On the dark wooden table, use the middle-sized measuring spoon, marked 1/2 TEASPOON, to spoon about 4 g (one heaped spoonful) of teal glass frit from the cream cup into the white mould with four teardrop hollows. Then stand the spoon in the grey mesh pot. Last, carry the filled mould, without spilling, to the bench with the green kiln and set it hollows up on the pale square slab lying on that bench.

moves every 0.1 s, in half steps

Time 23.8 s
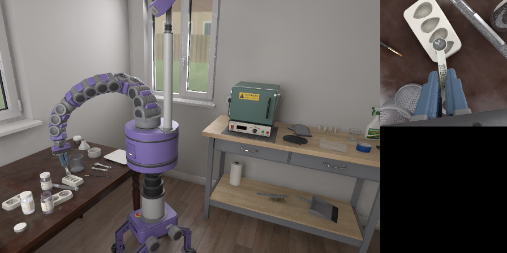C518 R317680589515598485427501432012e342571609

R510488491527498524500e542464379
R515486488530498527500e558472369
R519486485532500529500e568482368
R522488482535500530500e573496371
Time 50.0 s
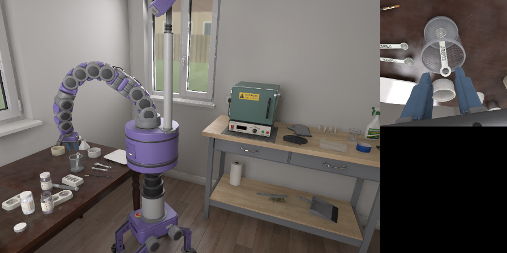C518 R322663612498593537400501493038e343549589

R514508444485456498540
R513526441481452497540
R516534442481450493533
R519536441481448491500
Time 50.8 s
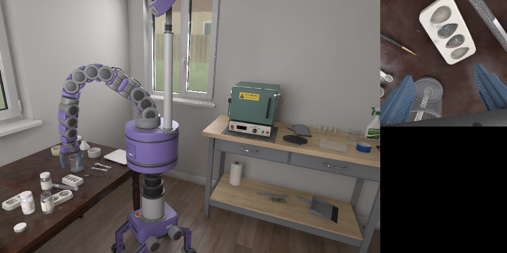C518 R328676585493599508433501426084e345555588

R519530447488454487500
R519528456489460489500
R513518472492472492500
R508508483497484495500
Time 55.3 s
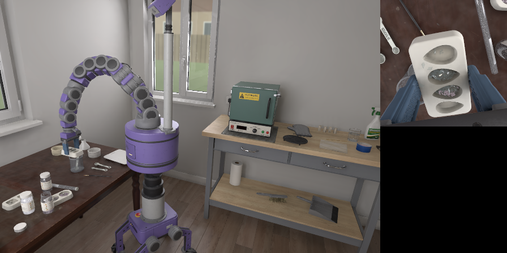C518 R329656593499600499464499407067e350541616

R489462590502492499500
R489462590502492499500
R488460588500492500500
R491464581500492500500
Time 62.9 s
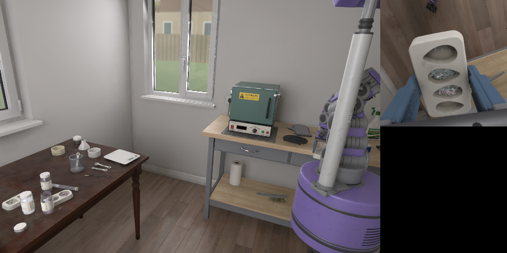C518 R705643589499600500416499554067e713536551

B496503494
B501499498
B506492500
B511483501
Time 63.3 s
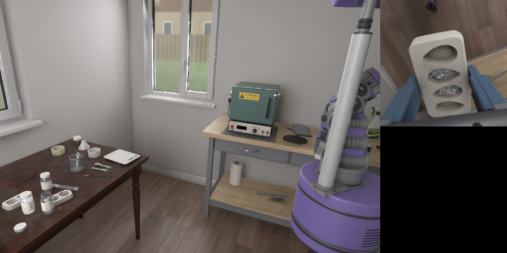C518 R706643589500600500416500555067e714536551

B516474500
B521466500
B526459500
B531454500
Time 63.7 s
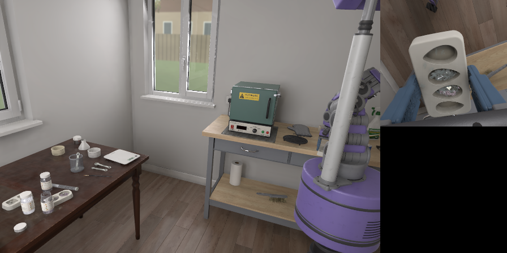C518 R717643601500600500416500555067e725536563

B534450500
B535447500
B536445500
B536445500
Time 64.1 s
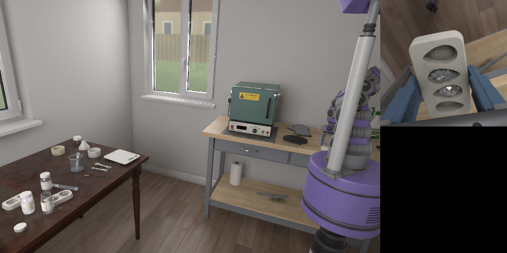C518 R734643624499600500416499555067e742536585

B536445500
B534448500
B532452500
B528457500
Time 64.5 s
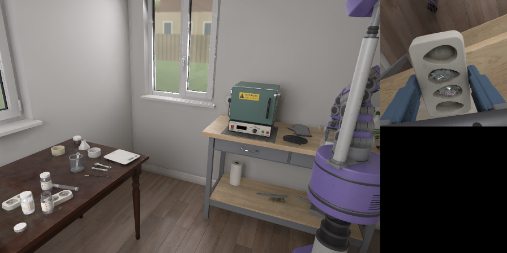C518 R752644645499600500416499555067e759535606

B524463500
B519470500
B515478500
B509487500
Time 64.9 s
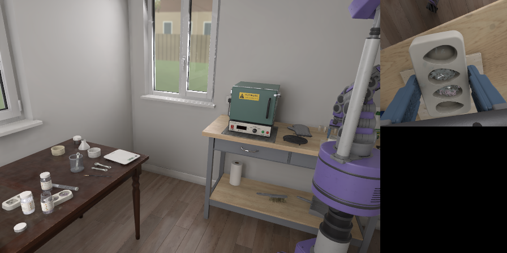C518 R762644658499600500416499555067e769535619

hold
hold
hold
hold
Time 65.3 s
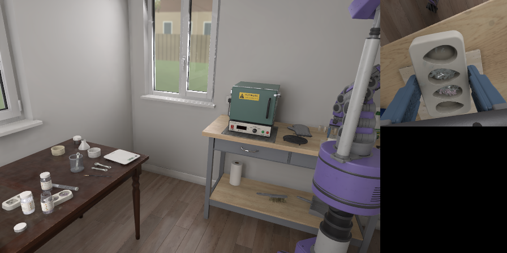C518 R762643659500600500416500555067e769535620

hold
hold
hold
hold
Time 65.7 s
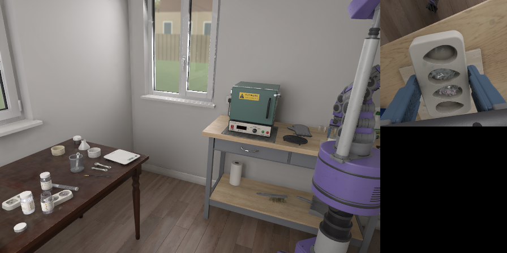C518 R763643659499600500416499555067e770535620

hold
R499496498
R503500503
R509506512
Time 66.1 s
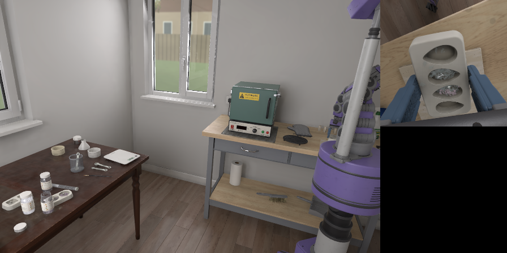C518 R763644659499600500416499555067e770536621

R519514526
R526520536
R532526543
R532526543501500498500
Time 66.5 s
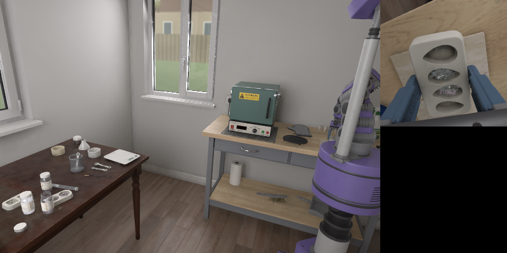C518 R769649667499600500416499555067e770542627

R532526541e486528547
R529524538
R517526524
R507526511
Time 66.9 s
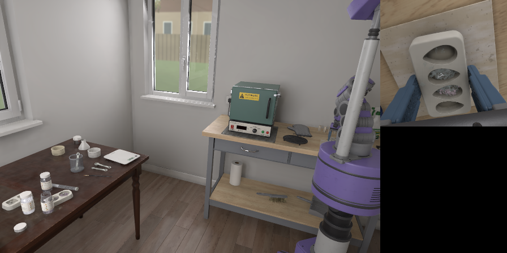C518 R775656676499600500416500555067e767549635

R500522500
R499514496
R499510496
R499506496
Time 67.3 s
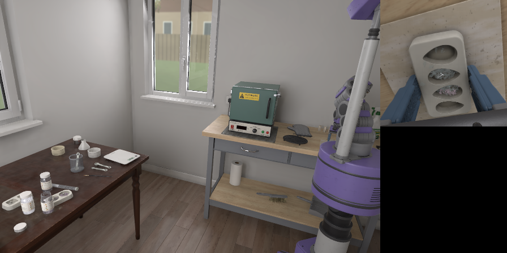C518 R775660676500600500416500555067e767552637

R497502497
hold
hold
R497500497500500500523
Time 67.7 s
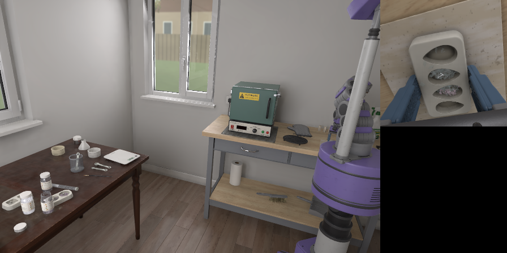C518 R775660676500600500416500555067e767552637

R497498497
hold
R499494496
R499486496
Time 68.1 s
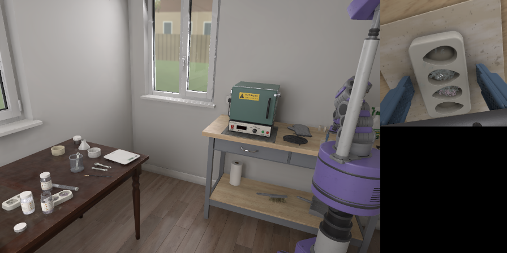C518 R775660676500600500416500555090e767552637

R499476498
R499460498
R499448496
R495440491
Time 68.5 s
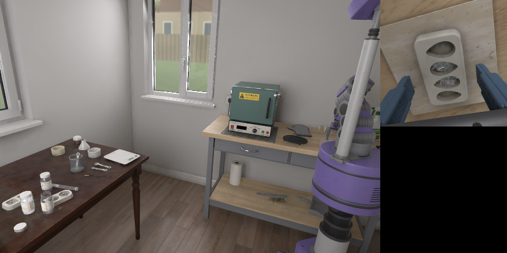C518 R775653676500600500416500555090e767547635

R494436485
R489430476
R488422470
R487428466
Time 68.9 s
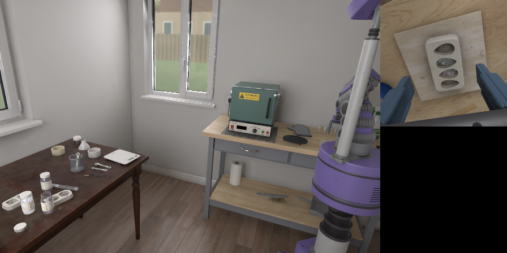C518 R773638671500600500416500555090e769535627

R488438470
R492454479
R494470485
hold
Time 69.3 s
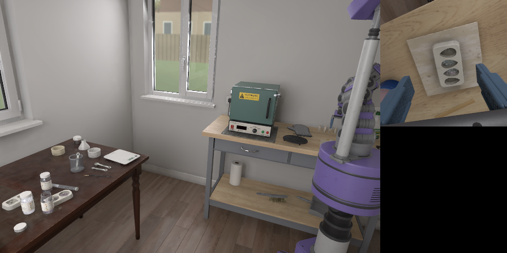C518 R772628667500600500416500555090e769527621

R497494497
hold
hold
hold
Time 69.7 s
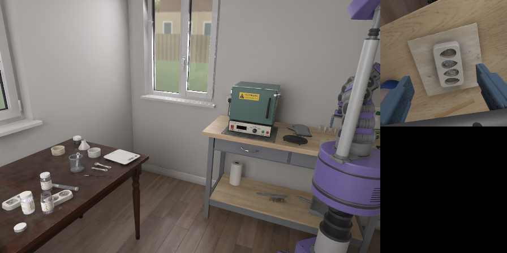C518 R772628667500600500416500555090e769527621

hold
hold
hold
hold
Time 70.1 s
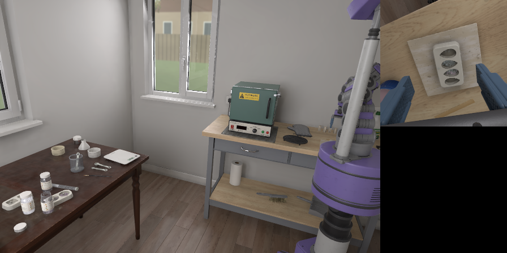C518 R772628667500600500416500555090e769527621

hold
hold
hold
hold
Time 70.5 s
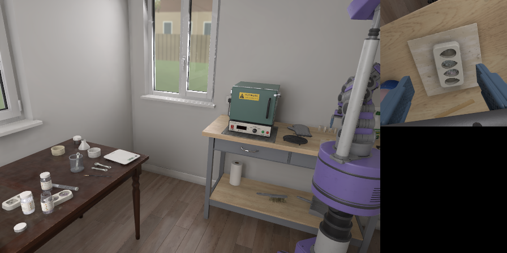C518 R772628667500600500416500555090e769527621

done
